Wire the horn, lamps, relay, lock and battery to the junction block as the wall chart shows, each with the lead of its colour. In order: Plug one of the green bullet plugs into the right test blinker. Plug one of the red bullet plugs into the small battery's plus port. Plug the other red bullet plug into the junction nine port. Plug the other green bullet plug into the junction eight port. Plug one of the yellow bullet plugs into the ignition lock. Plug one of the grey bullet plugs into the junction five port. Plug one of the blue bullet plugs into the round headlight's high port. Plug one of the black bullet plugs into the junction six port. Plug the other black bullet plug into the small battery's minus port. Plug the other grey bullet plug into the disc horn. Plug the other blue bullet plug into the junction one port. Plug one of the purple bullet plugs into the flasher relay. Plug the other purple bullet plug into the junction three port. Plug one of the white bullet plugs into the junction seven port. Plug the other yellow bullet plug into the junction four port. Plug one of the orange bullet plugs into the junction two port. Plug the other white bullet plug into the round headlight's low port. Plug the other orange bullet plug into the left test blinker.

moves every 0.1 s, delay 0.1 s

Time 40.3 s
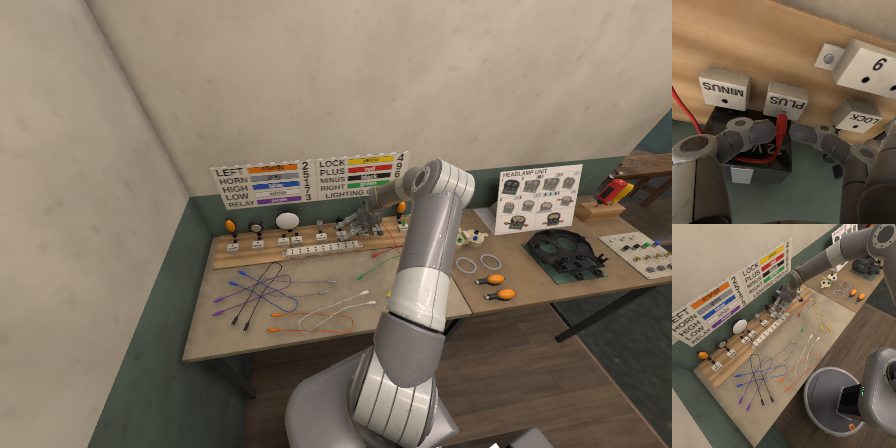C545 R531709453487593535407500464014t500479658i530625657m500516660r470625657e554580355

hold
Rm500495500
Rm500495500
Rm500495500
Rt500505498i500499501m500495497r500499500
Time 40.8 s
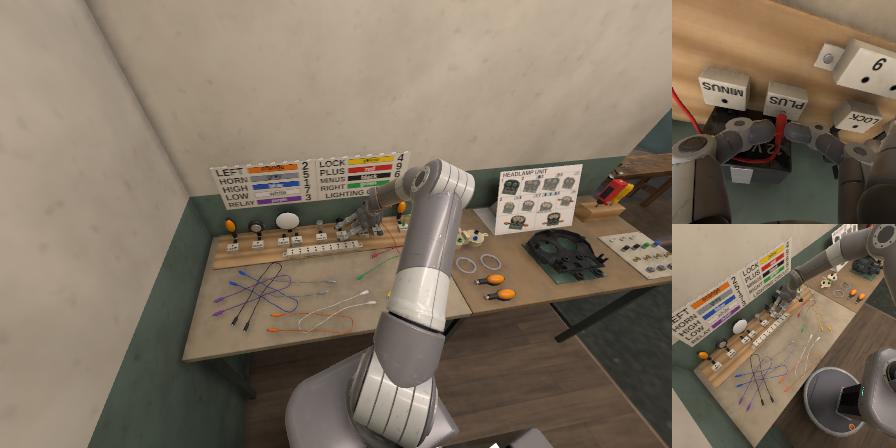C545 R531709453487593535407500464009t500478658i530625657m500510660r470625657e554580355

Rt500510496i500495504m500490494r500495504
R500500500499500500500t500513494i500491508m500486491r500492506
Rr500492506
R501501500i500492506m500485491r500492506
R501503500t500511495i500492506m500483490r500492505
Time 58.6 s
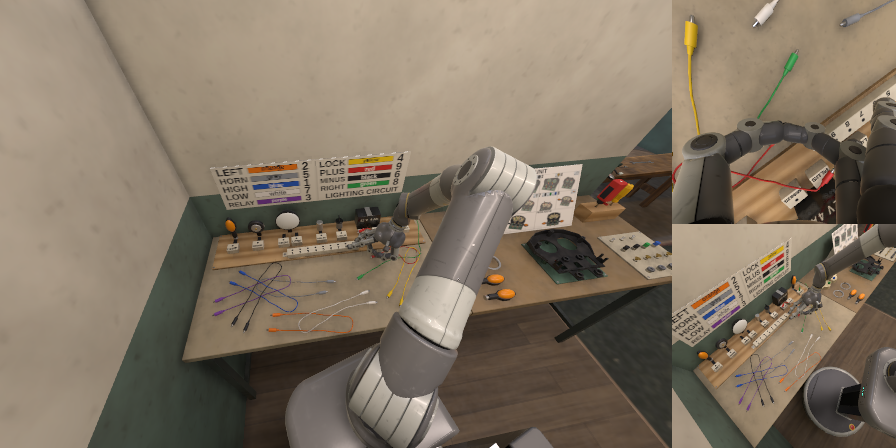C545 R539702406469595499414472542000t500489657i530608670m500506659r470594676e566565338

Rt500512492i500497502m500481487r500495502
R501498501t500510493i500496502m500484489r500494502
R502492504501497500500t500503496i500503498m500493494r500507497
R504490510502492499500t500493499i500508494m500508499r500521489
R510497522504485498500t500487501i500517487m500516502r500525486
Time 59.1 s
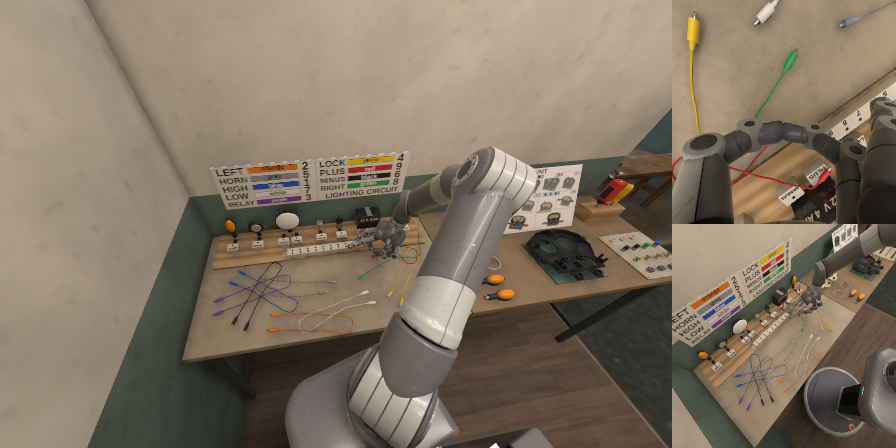C545 R540700407469595499412472539000t500488657i530608671m500506658r470595676e566565338

R515506534505480497500r500516490
R517511539504477497500t500492501i500512490r500515489
R518513539504476497500t500497500m500503500r500511492
R517514539505476497500t500500501i500507494r500509493
R517514537505477497500t500501500m500499500
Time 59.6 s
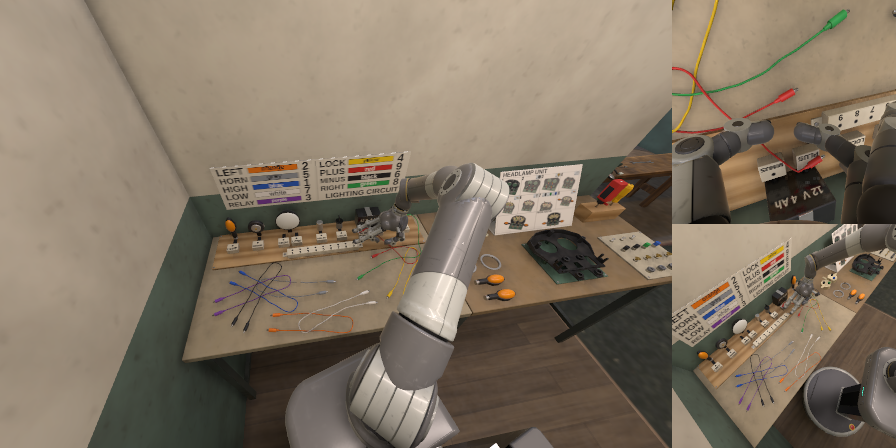C545 R549704426475597494403474497021t500477657i530619662m500521660r470623659e566579348

R514515532504480497500
R511515525503485497500t500501500i500504497m500499500
R506513514502491498500t500501500m500499500
R502510506502495499500
R501506502t500501500i500501499m500499500
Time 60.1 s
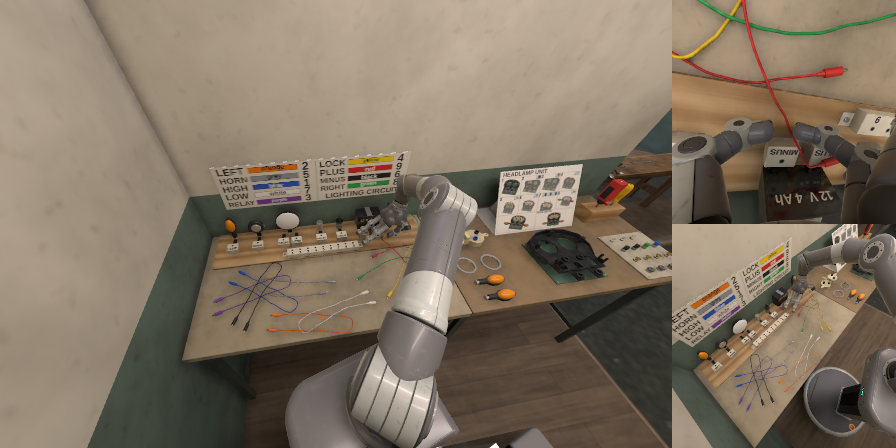C545 R555712439480598492408479467019t500478658i530624657m500520660r470625657e563597358

Rt500501500m500499500
hold
hold
R500505499
R501510499
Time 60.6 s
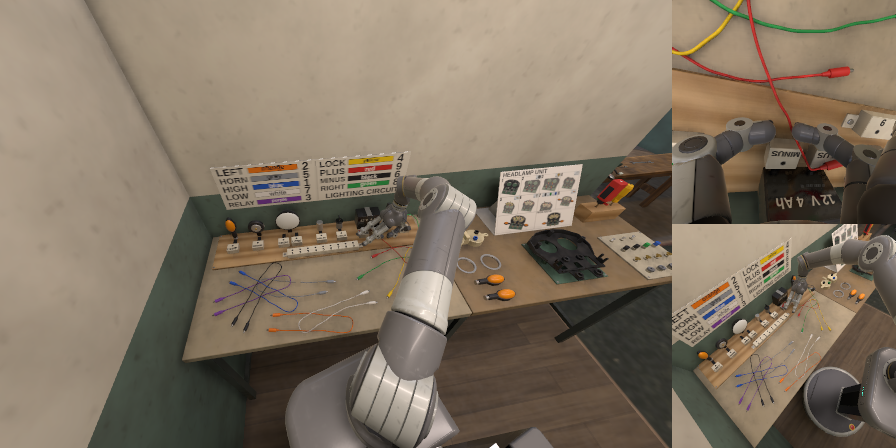C545 R555713440481598493408479466017t500479658i530625657m500519660r470625657e563598358

R501512500
R500511500
R500509500
R500506500500500500500
R500505500
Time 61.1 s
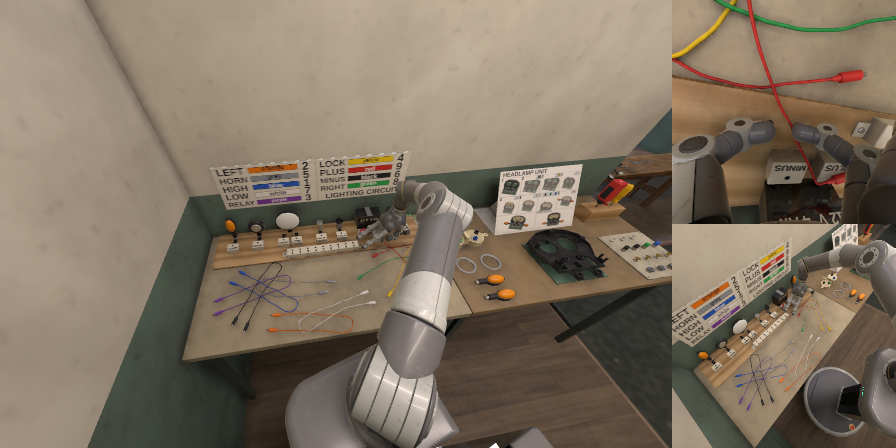C545 R555719440480598493408479466017t500479657i530625657m500519660r470625657e563602359

R499505499t500503500m500496500
R499505499t500504501m500495500
Rm500495500
Rt500504501m500495500
Rm500495500
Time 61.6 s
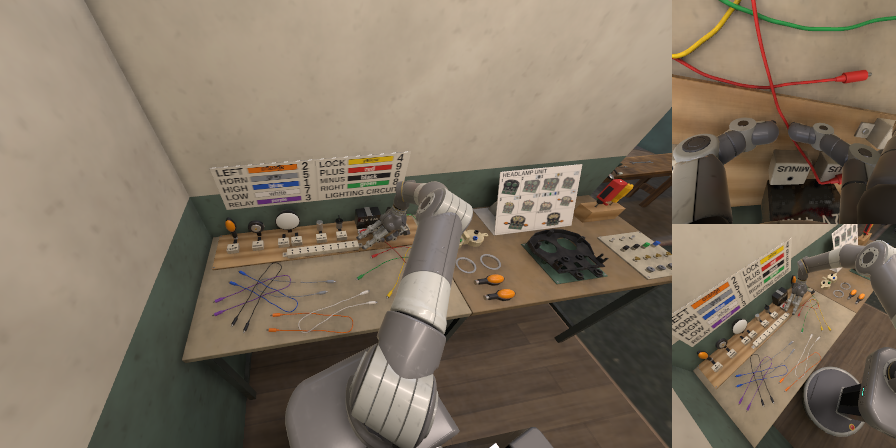C545 R556719440481598494408480466009t500482657i530625657m500514660r470625657e563602359

Rt500504500m500495500
Rt500504500m500495500
Rt500504500m500495500
Rt500504501m500495500
R498501499t500504501m500495500
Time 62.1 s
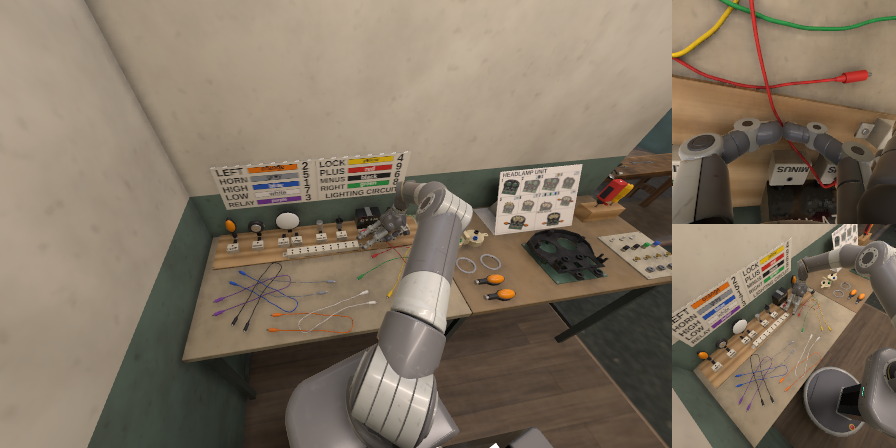C545 R556720440481598494408480466000t500487657i530625657m500508660r470625657e563602359

R498498499t500504500
R498493499t500505500m500496499
R499487499t500506499
R500483500t500503499m500497498
R501482500t500503497i500499501m500493496r500499501
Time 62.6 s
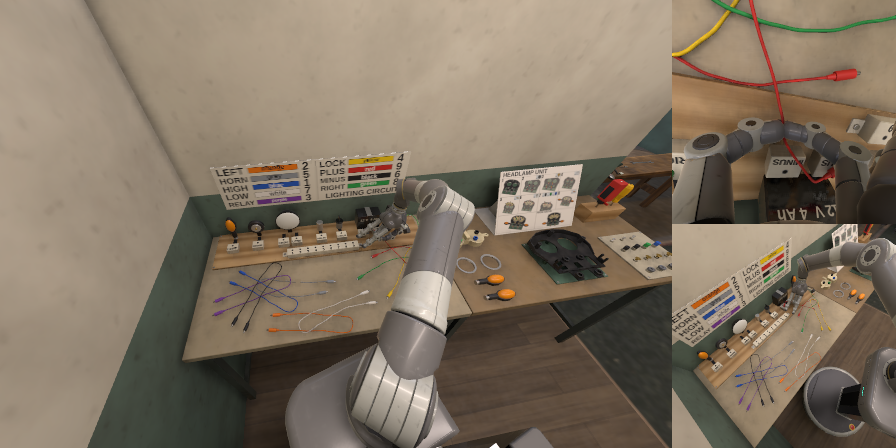C545 R555716440481598493408479466000t500489660i530625657m500508663r470625657e563600359

R500485499t500504496i500493506m500490494r500496503
R500488500t500505496m500489494r500492507
R500493500i500493506m500489494
Ri500492506r500492506
Ri500492506r500492506
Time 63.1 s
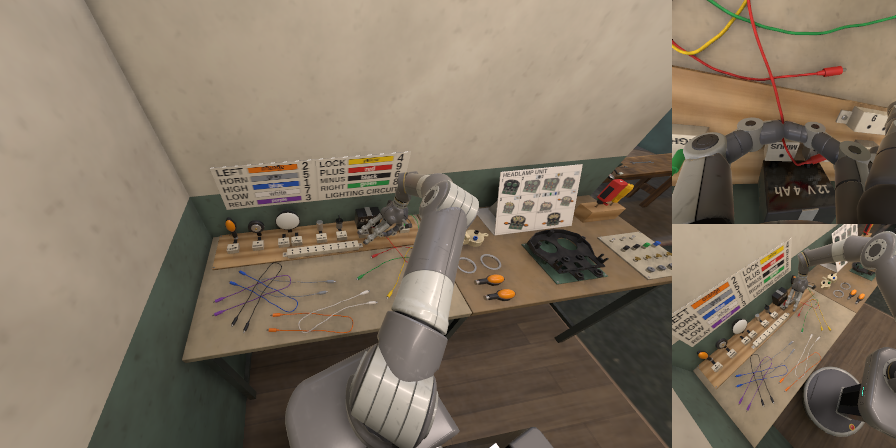C545 R555709440480598493408479466000t500489659i530618663m500507662r470618663e563596357

Ri500492506r500492506
Ri500492505r500492505
Ri500492505
Rr500497502
Ri500493504r500495503
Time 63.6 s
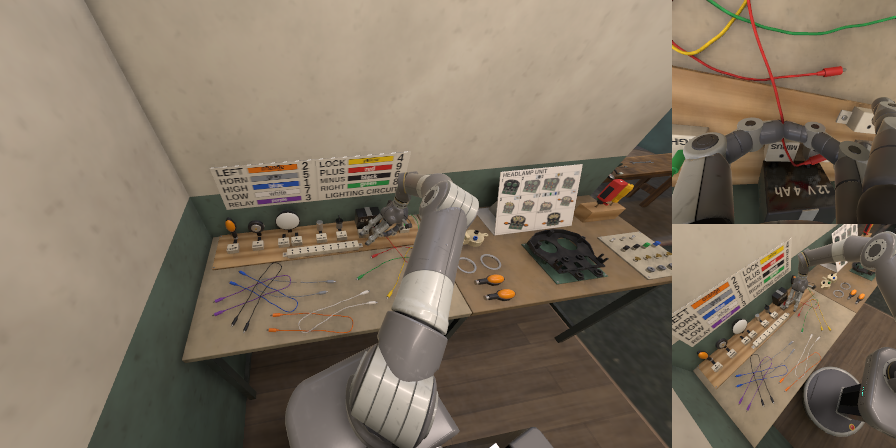C545 R555709440480598493408479466000t500489659i530605671m500507662r470606671e563596357

hold
R500498500r500497501
R499493499i500497501r500499500
R499485497r500498501
R499474494i500498501r500496502
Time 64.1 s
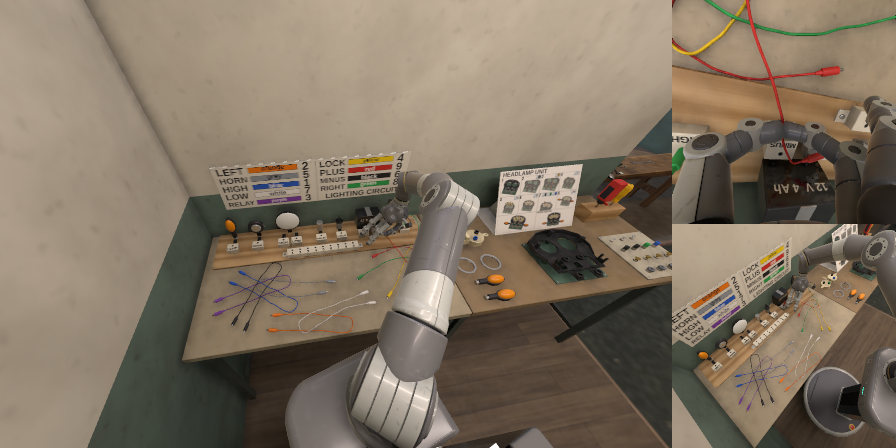C545 R555707439480598493408479466000t500489659i530599675m500507662r470602673e563595357

R498467492i500497501
R497464492
R497464491r500497501
R497464490499498500500i500499500
R497465488500497500500r500497501
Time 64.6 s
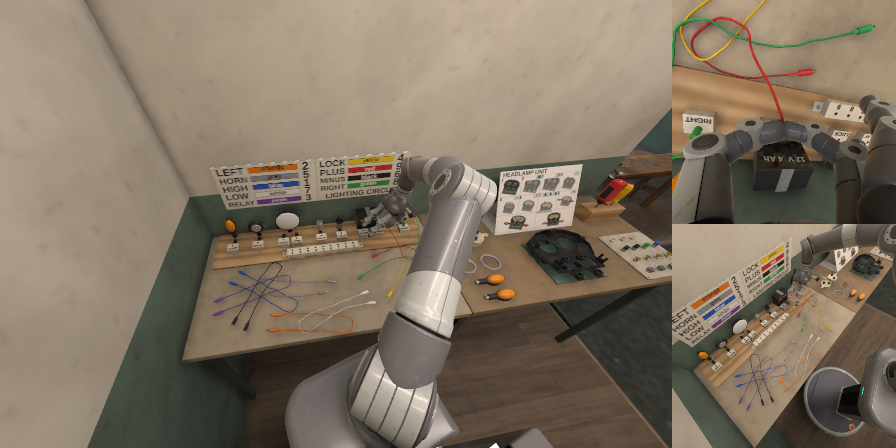C545 R554689435481598493408480466000t500489659i530595676m500507662r470597676e563580351

R495467484500495500500
R493470480500492499500
R492477474501489499500
R491484469501485499500
R490490467501483498500e501476477
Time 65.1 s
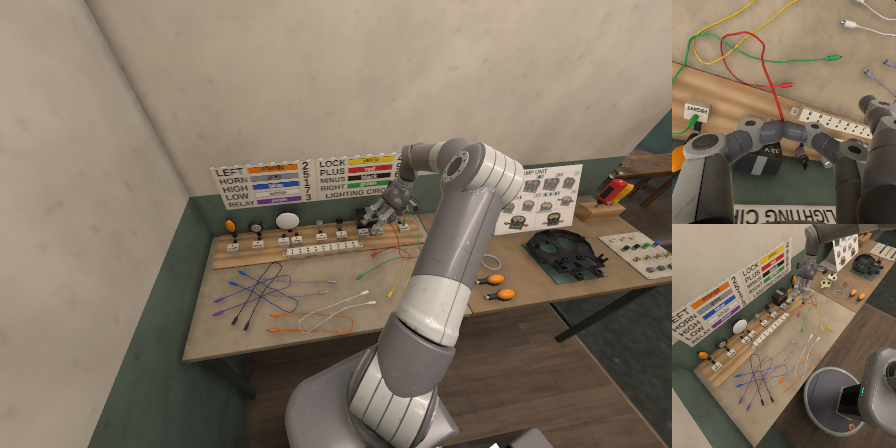C545 R551673423483598493414482452000t500489659i530595676m500507662r470595676e561564340

R489495466502482498500e500478477
R489499466501481499500
R489501466501481498500
R489502466501482498500
R490505465500482498500
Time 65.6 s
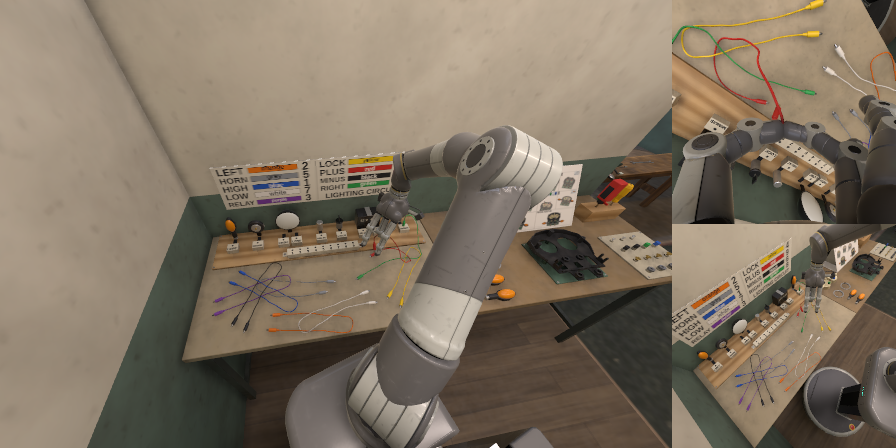C545 R545671404490599492436488424000t500489659i530595676m500507662r470595676e560551328

R490508466500481499500
R493513471500483499500
R500522482499487499500
R509530493499492499500
R515532504500497500500
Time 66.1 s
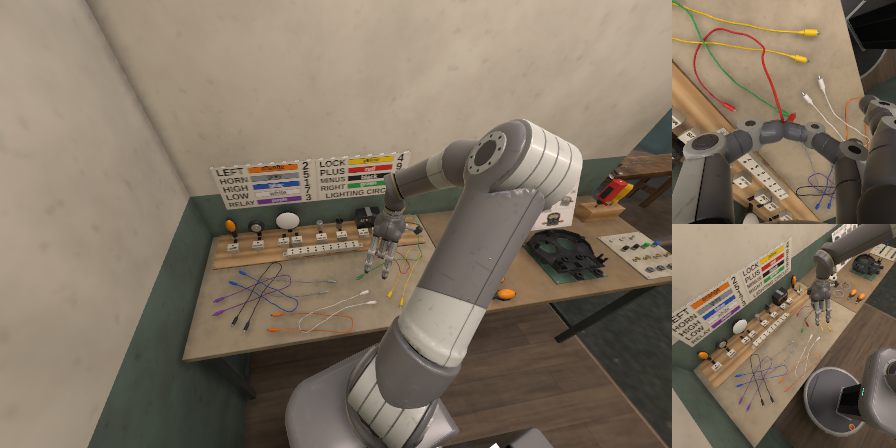C545 R542680390496599490462489408000t500489659i530595676m500507662r470595676e559547322

R518530510
R520528512500500500500
R521528512
R521528513
R522527513
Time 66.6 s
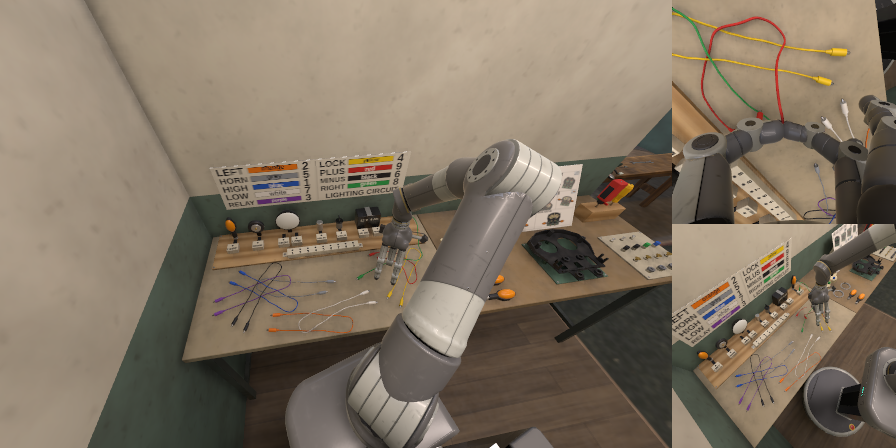C545 R553697395496599490464489407000t500489659i530595676m500507662r470595676e567558331

R522527513
R522526513
R519524512
R516520510
R511514507
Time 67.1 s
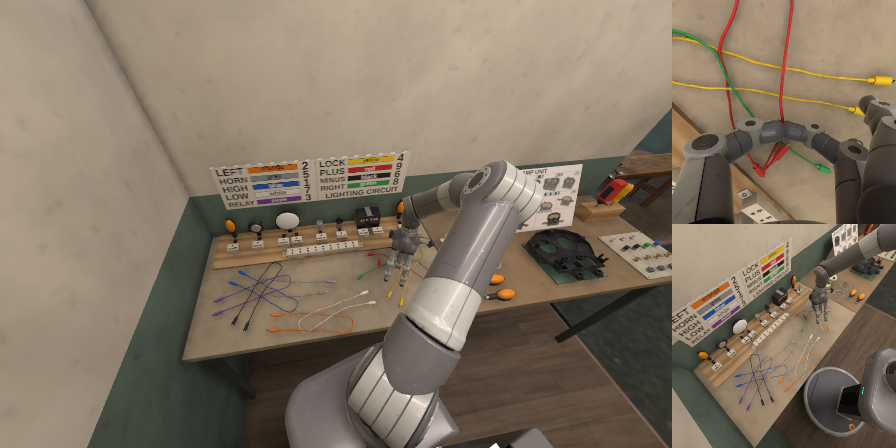C545 R564711402495599489464488408000t500489659i530595676m500507662r470595676e573572339

R507508504i500501500m500491494r500501500
R503503501t500501498i500510495m500497496r500510495
Rt500494499i500520489m500506498r500520488
Rt500491499m500511498r500522486
R500500500t500490500i500519487m500512499r500519487
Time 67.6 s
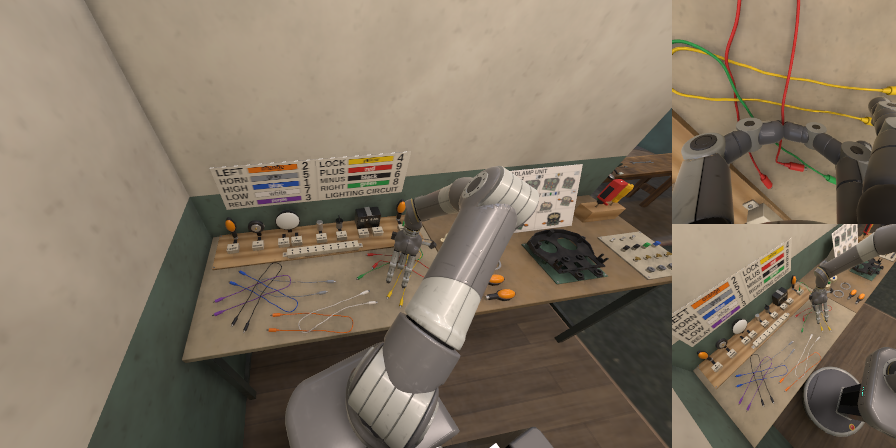C545 R567714404496599490464489407000t500487658i530608669m500509660r470608669e574576341

Rt500494500i500514489m500508500r500512491
Rr500507494
hold
Rt500495500m500505500
Rt500487500m500513500
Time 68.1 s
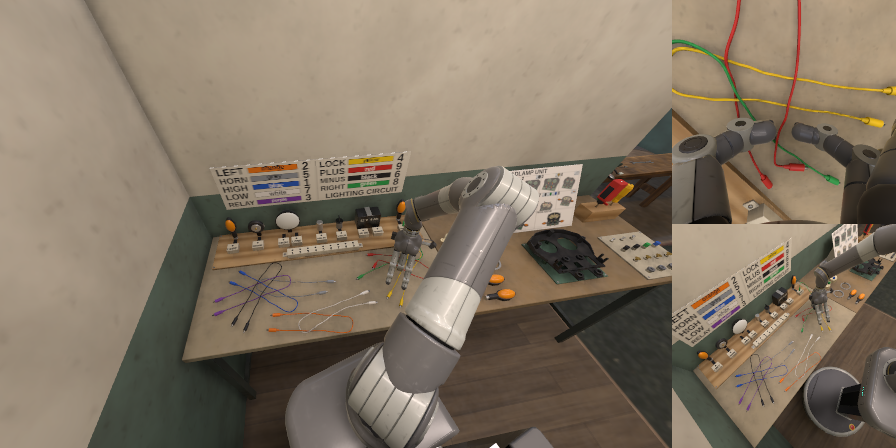C545 R567714404496599490464489407016t500479658i530624657m500519660r470624657e574576341

Rt500482504m500520508
Rt500482511m500517511
Rt500485511m500513510
Rt500491508
hold
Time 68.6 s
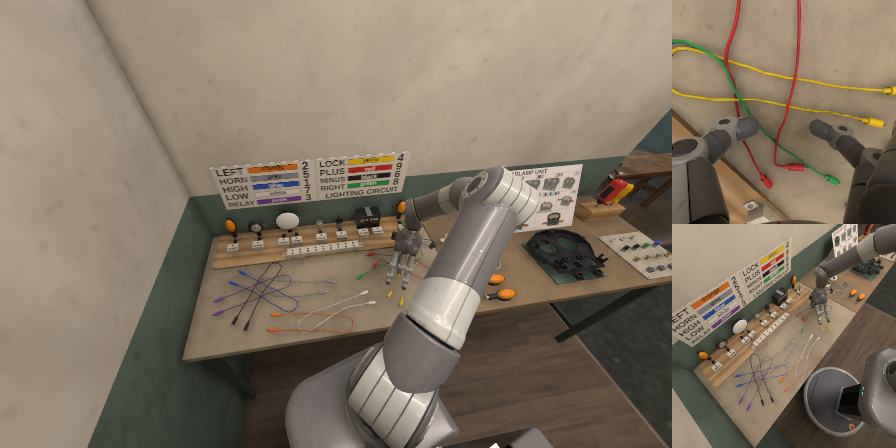C545 R567714404496599490464489407060t500458667i530625657m500541671r470624657e574576341

Rt500496503m500501501
Rt500499500
Rt500501499
R500498500
R500491500
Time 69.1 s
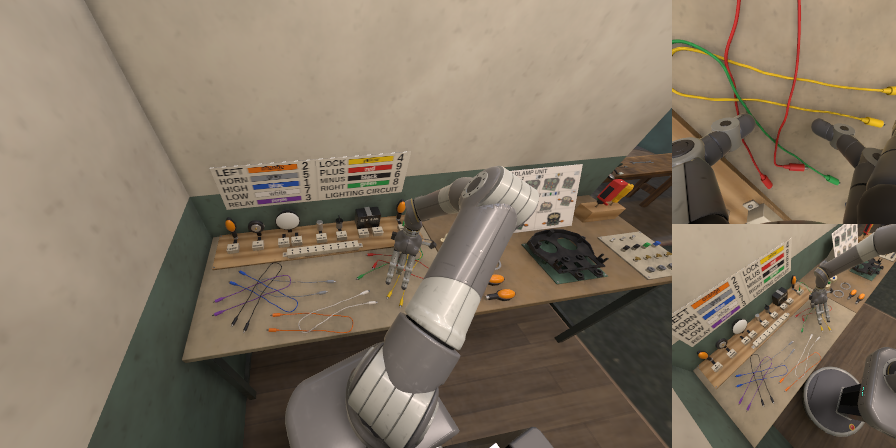C545 R567714404496599490464489407066t500454671i530625657m500543672r470624657e574576341

R500484500
R500477500
R500473500
R500469500
R500469500
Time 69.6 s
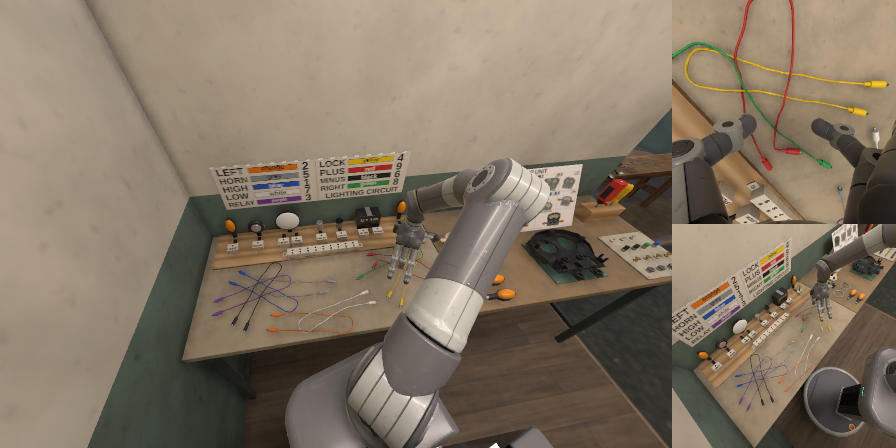C545 R567703404496599491464490407064t500456670i530625657m500543672r470624657e573570337

R500475500
R500484500
R500493500
hold
hold
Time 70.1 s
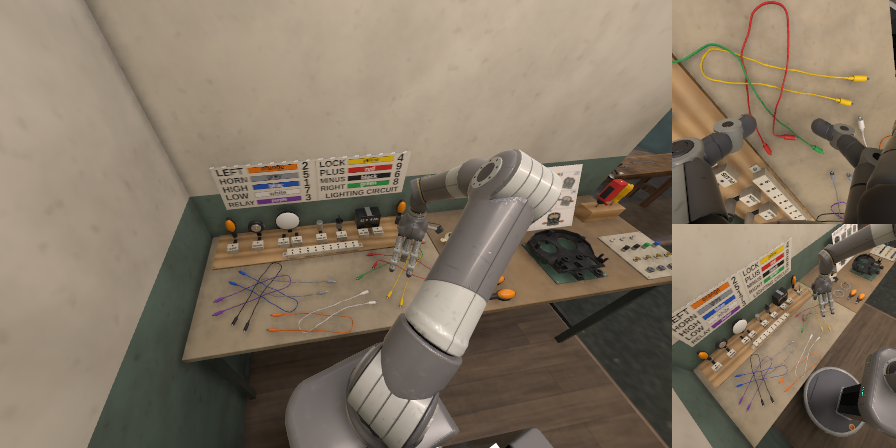C545 R567693404496599490464490407064t500456670i530625657m500543672r470624657e571563333

R498495501497504500500t500500499m500498497
R495491503494510501500t500506494m500489488
R489498507489519501500t500512488m500488488
R483509509484527500500m500489492e492530531
R481517511481530498500t500507493m500491498
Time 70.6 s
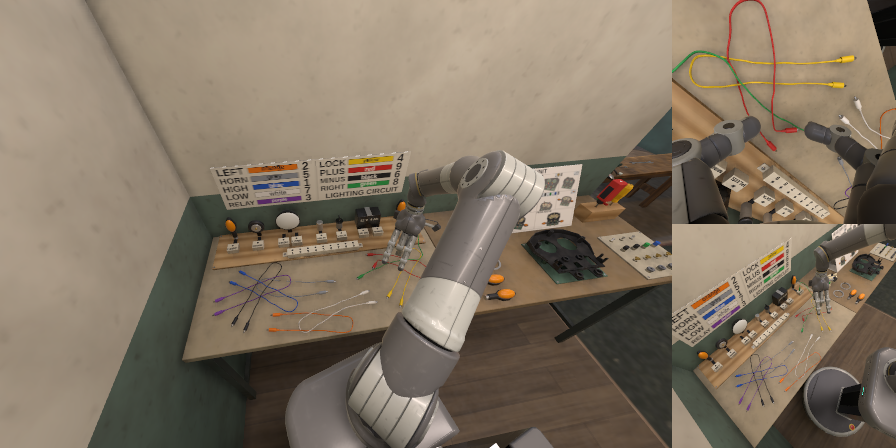C545 R564692406491597479444478420045t500464663i530625657m500532661r470624657e569566338

R481520510479531497500t500503497m500488499
R480520510478530495500t500502500m500494500
R480520510478528493500t500502501m500495500
R482519509480525492500t500503501m500497500
R485517507481521491500t500504501
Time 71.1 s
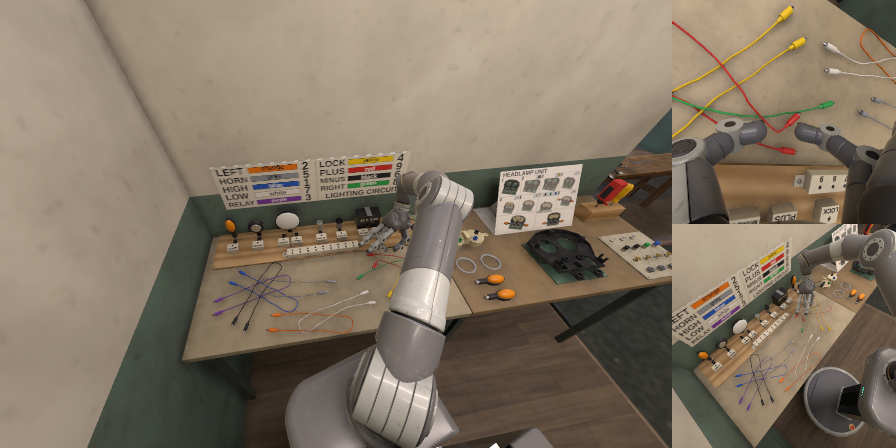C545 R553702411478584450410463477028t500470657i530625657m500521660r470624657e559593358

R487515505483518492500t500507501m500498500
R488515504486514493500t500506500
R491514502488511494500t500505500
R492513501490509495500t500501500
R493513499493506496500t500501499i500498502m500496499r500498502
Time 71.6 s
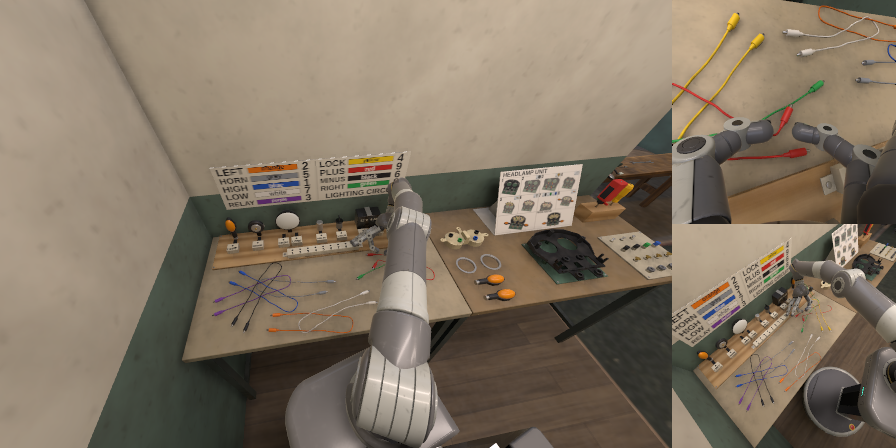C545 R546709413472571435404475514019t500477658i530625657m500519660r470624657e548623367

R495511497495503497500t500501500i500500501m500499500r500501500
R498505497t500501499m500498499r500500501
Rt500502500m500502500r500501499
R501500499
Ri500501498r500501499
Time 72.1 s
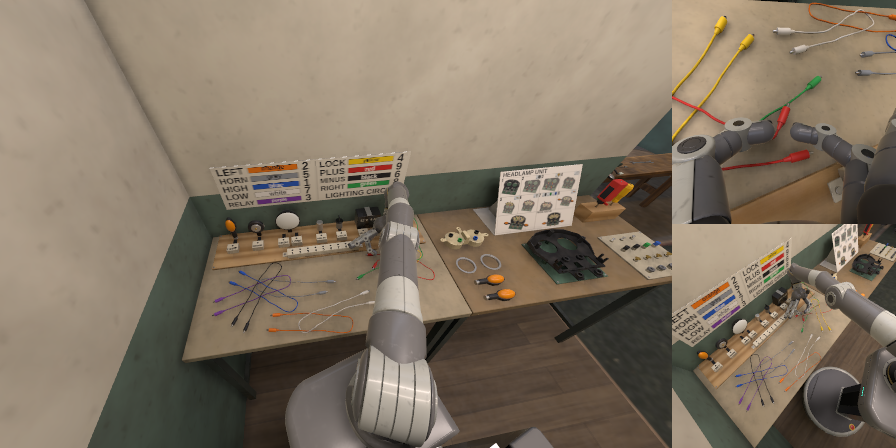C545 R544713413471568432404480520017t500478658i530623658m500518660r470624657e544637367

hold
Ri500503497
R499503496
R496507491500501500500
R494510489
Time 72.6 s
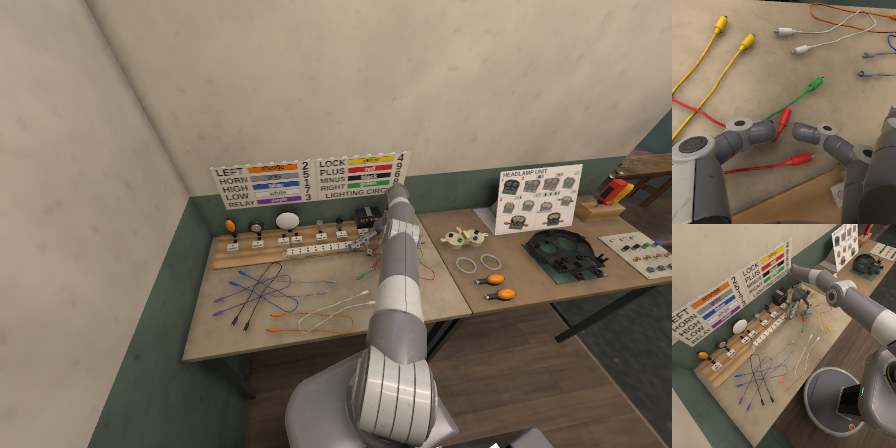C545 R544714411471568432404479520017t500479658i530622660m500519660r470625657e544634367

R494513490
R495512494
R498509497
R500507499
R500506499t500502500i500502498m500498500
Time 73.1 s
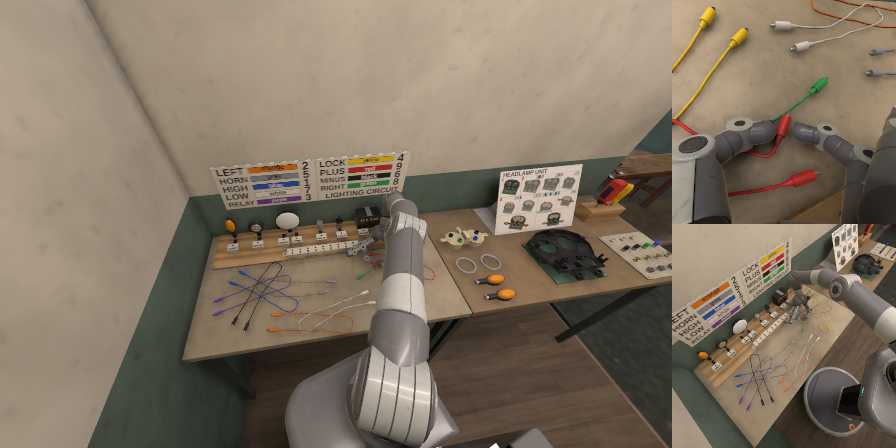C545 R541720407471568432404480521017t500479658i530622659m500519660r470625657e547628367

Rt500505500m500495500
R500503500500500501500
R499503500m500495500
Rt500504500m500495500
Rm500495500
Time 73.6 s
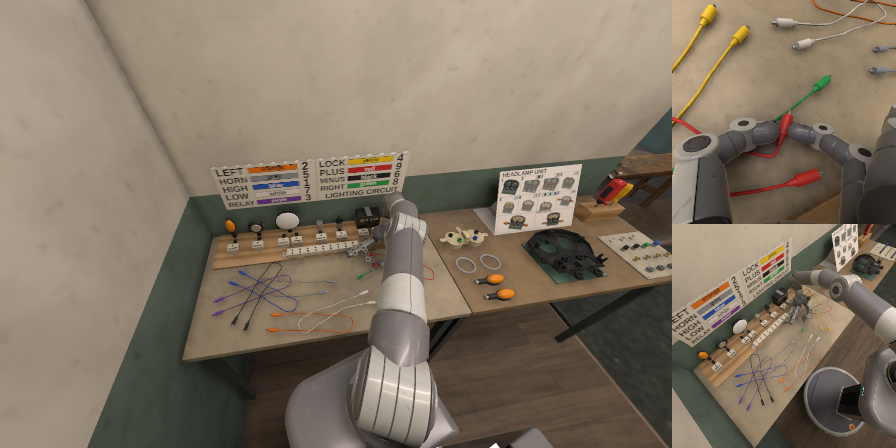C545 R542721408471568433404480521008t500482658i530621660m500514660r470625657e547628367

Rt500504500m500495500
Rt500504498i500502498m500493496r500498502
Rt500510494i500499501m500484490r500493506
Rt500516490i500495504m500476483
Ri500493506m500475482r500492506
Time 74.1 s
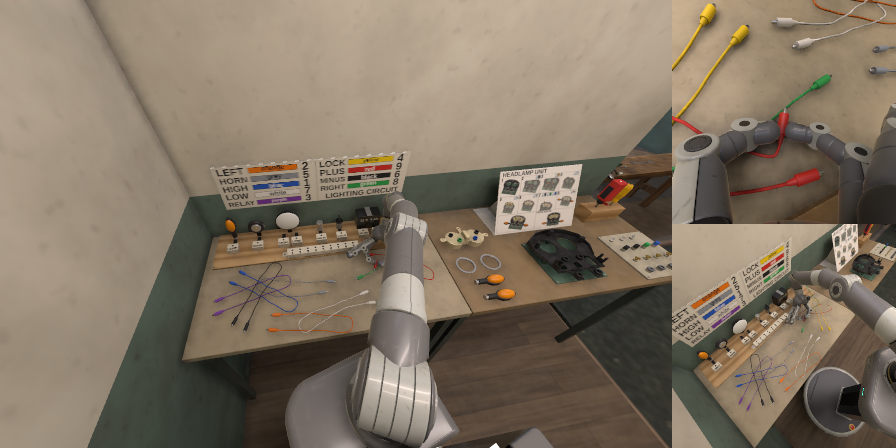C545 R542721408471568433404480521005t500483658i530620661m500511661r470621660e547628367

R498500499i500492506r500492506
R498497499t500516490i500492506r500492506
R499491499i500493505r500492505
R500485499m500475483r500492505
R500481500t500513493m500480488r500492505
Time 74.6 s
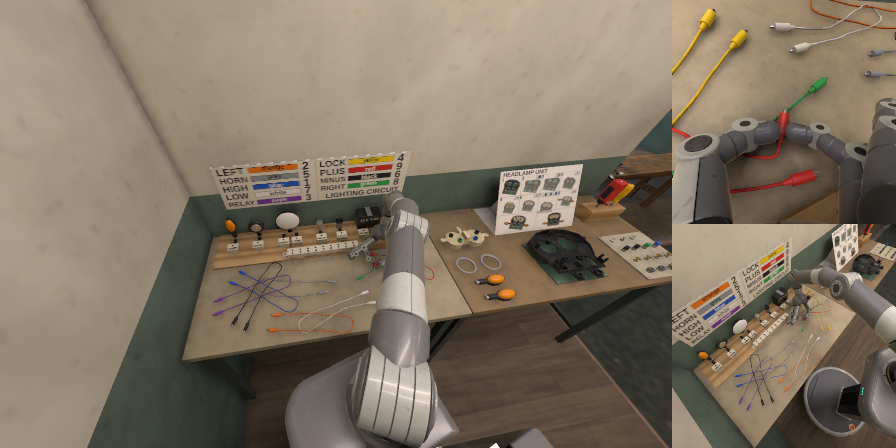C545 R541718407471568433404479521005t500484658i530609670m500512661r470609669e547626367

R500480500t500509495i500497502m500485491r500492505
R500484500t500508496i500498501m500487492r500492505
R500489499i500499500r500494503
R500494499i500501499
Ri500498501r500499500
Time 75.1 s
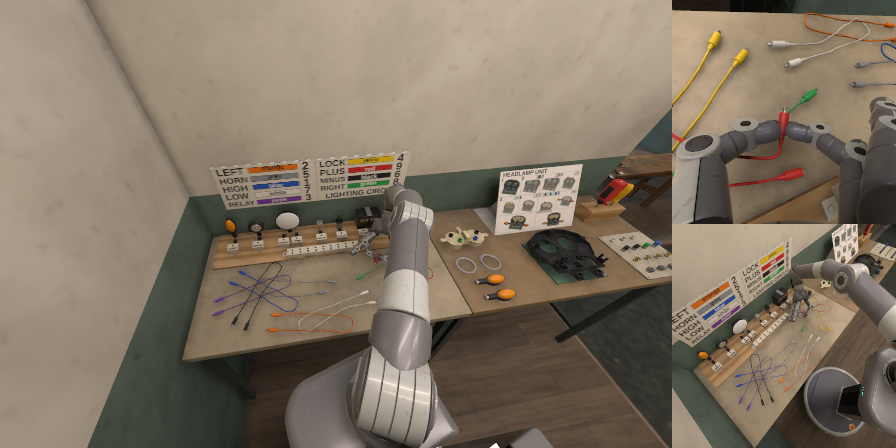C545 R541710407471568433404479521004t500484658i530605672m500512661r470598675e548617367

Ri500495502r500498500
hold
Ri500496502r500497501
R499496503503499500500i500495503
R498491506508499500500i500494503
R497488512515498500500t500509494i500496501m500484490
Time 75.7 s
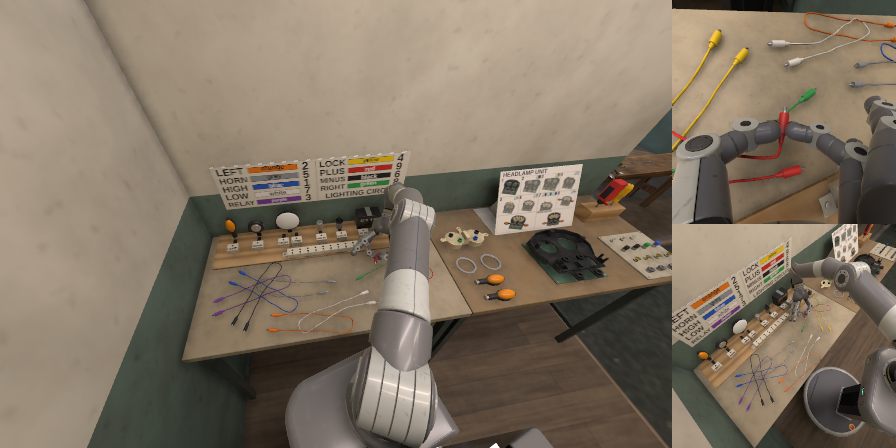C545 R541709408471570435404478519004t500484658i530599675m500512661r470594676e548616366

R496489518521498501500t500511493i500499500m500482488
R495490523525498502500t500512492i500499500m500480486
R494491526527498502500t500514491m500477484e520454479
R494491528528498502500t500515490m500475482e524459474
R494491528530498502500t500516490m500474482e524463474
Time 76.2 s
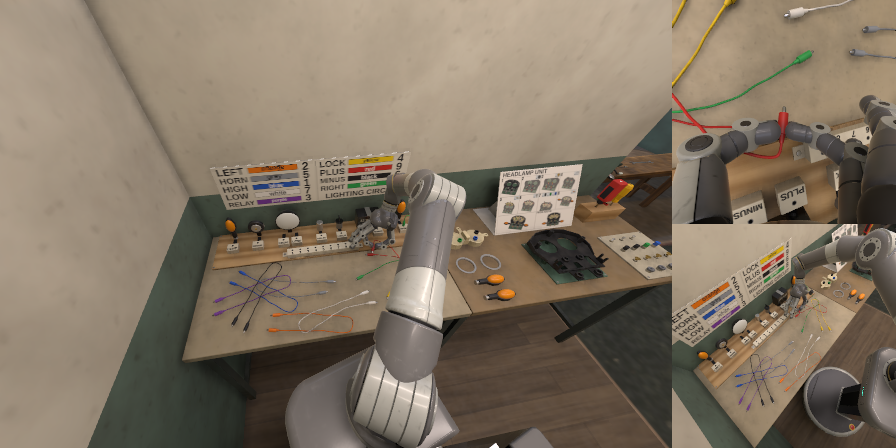C545 R538704420472590468404471504004t500484658i530595676m500511661r470594676e556592359

R494492528530499501500e521467474
R494492527530499500500
R494493526529498499500
R494494526529497497500t500518489m500474482
R494496525529496495500
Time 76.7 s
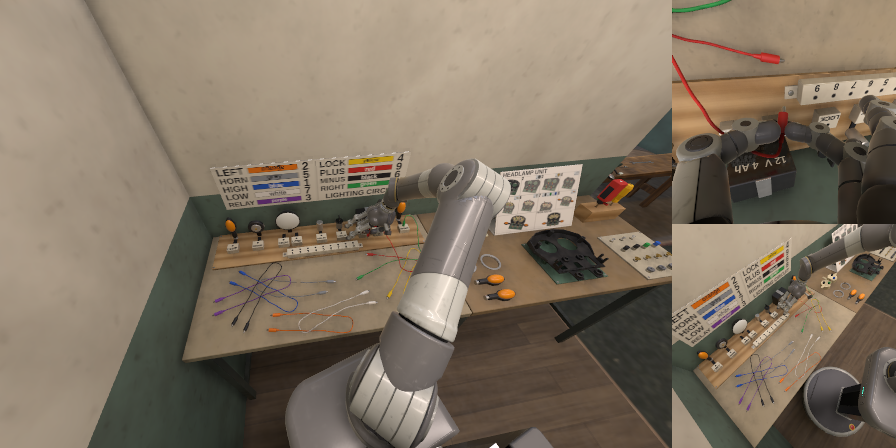C545 R535700437472594519404475485004t500484659i530595676m500511661r470594676e565576347

R494497524528496494500
R494500521527495494500
R495504519526494493500
R496508514520495494500
R498511507512497497500
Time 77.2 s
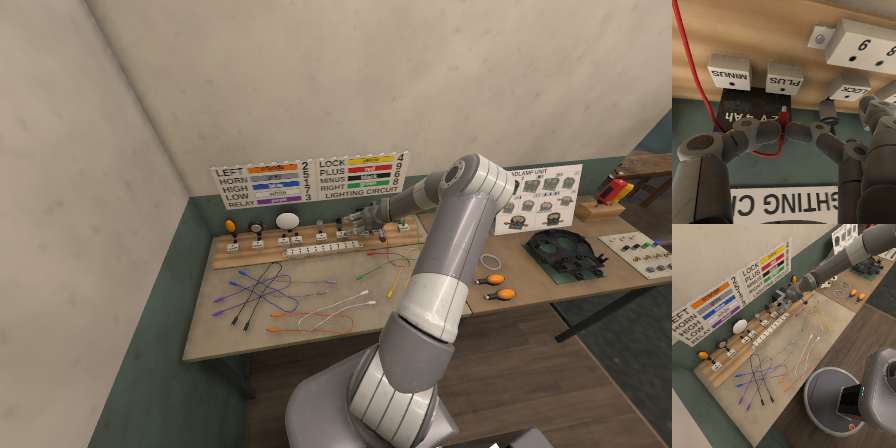C545 R532700450479577560405498469003t500485659i530595676m500511661r470594676e564572345

R500509502506498499500
R501505500
R500501500501500500500t500515490i500498501m500477485r500499501
Rt500511493i500496502m500482490r500496502
Rt500509494i500497501m500485492r500497501
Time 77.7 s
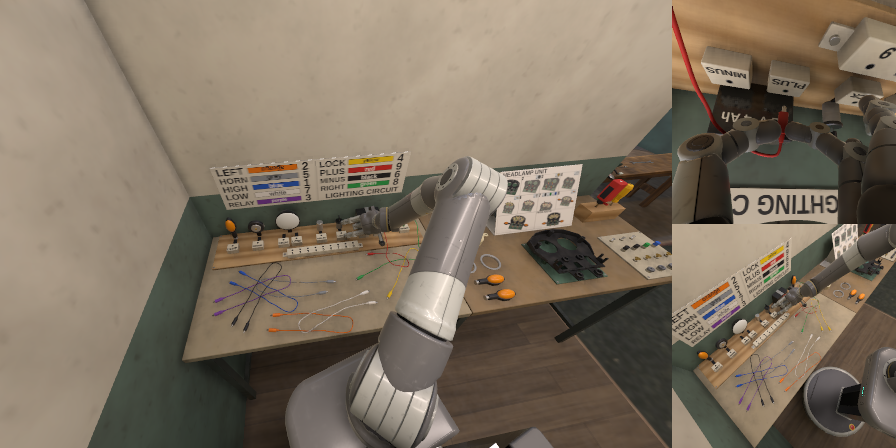C545 R531702451478572565406502467003t500484659i530594676m500511661r470594677e563575347

R501503499501499501500i500499500r500499500
R501506499503497503500t500510494i500501499m500485491r500502499
R501507499503497503500i500502499m500484490
R501506500i500502499r500502499
R499506500i500501500m500485491
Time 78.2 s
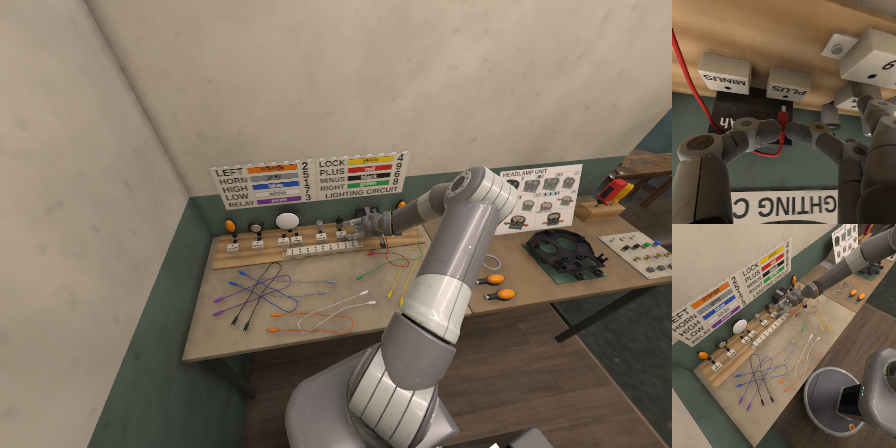C545 R531705451474570567407500464004t500484660i530593677m500511662r470593677e569579346

R499507500i500501500
R501507500
R500506500
R499504499
R500502499
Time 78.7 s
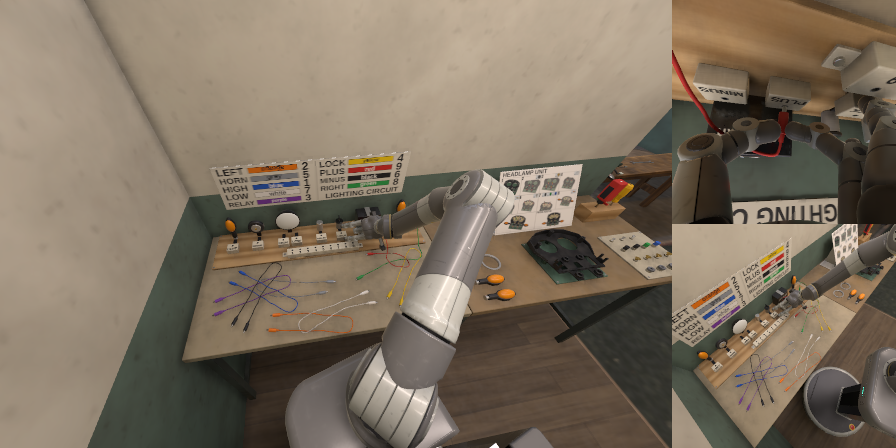C545 R532708451474569567407500464004t500484660i530594676m500511662r470594676e570582347

R500503499t500511493m500483489r500501500
Rt500513492i500501500m500480488
R500503500t500514491m500478486
R500504500t500516490m500476484
R500505499t500517488m500474481
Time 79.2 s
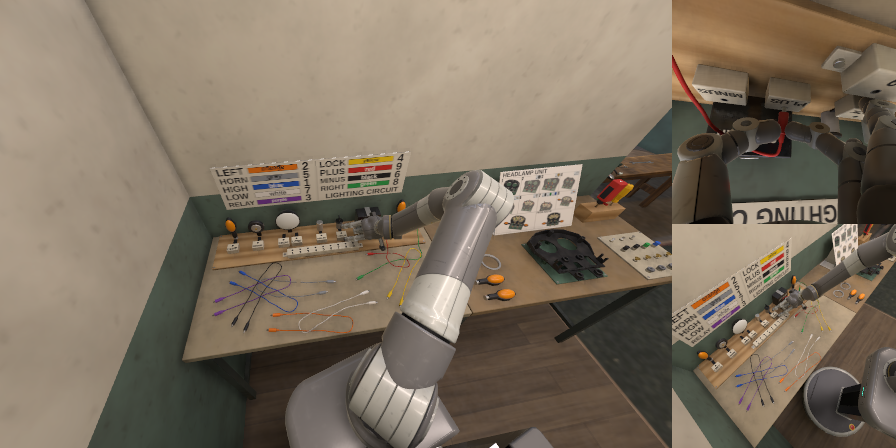C545 R532709451474569567407500464004t500484660i530595676m500511662r470595676e570583348

R500505499t500518488i500499500m500473481
R500505499
hold
R500504499
R500503499
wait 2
R500504499
R500505499
R500507499
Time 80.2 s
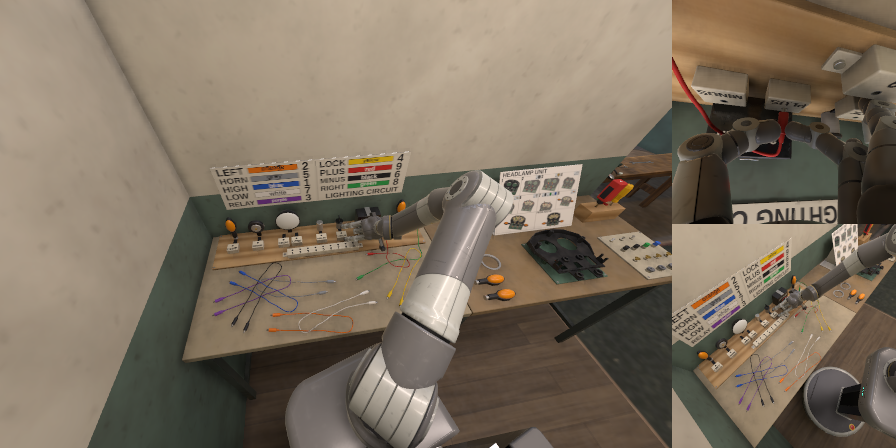C545 R532709452474569567407500464004t500484660i530594676m500511662r470595676e570583348

R500508499
R500510499
R500511499
R501511498
R501511498
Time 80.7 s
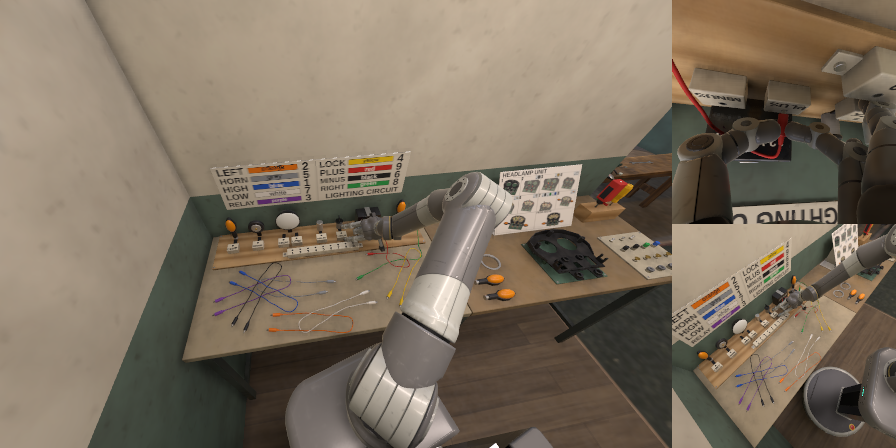C545 R531710452474569567407500464004t500484660i530594676m500511661r470595676e571584349

hold
hold
R500507498
R500504498
hold
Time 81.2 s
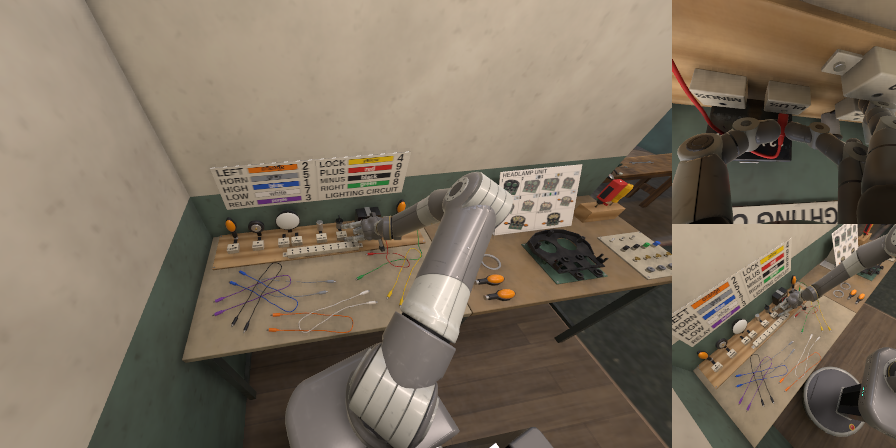C545 R532710452474569567407500464004t500484660i530594676m500511661r470595676e571584348

hold
R500500500500500500500
hold
hold
hold
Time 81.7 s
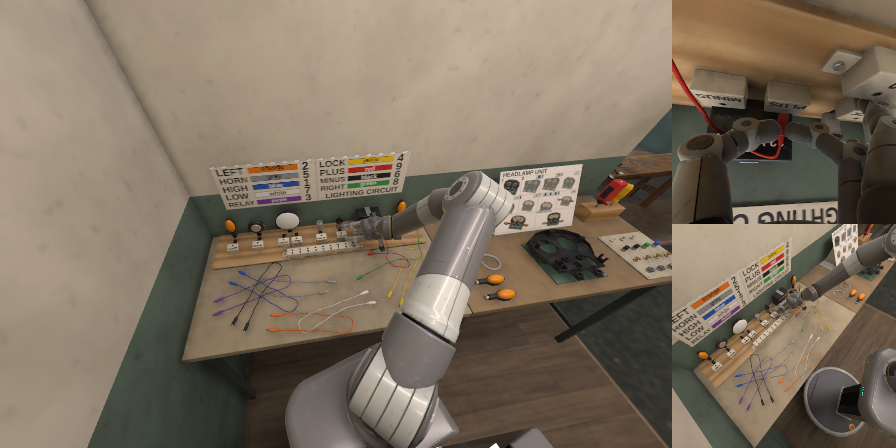C545 R531709452474569567407499464003t500484660i530594676m500511661r470595676e570584348

Rt500517488i500502499m500475483r500501499
Rt500510492i500509496m500485489r500511494
Rt500500497i500522487m500500496r500517491
Rt500495499i500520489m500507499r500523486
Rt500494499i500518489m500508500r500519487
Rt500494500i500516489m500508501r500514489
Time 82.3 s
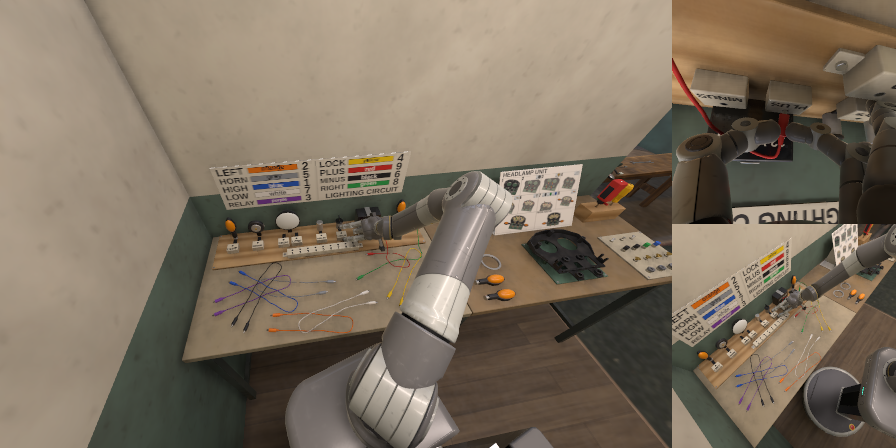C545 R532710452474569567406499465006t500484658i530604672m500513659r470611668e570584348

Rt500497499i500515489m500504500
Ri500516487m500501500
R498501498498498499500i500516487m500499500
R498503497493498497500i500517485
R498503497488498495500i500518483
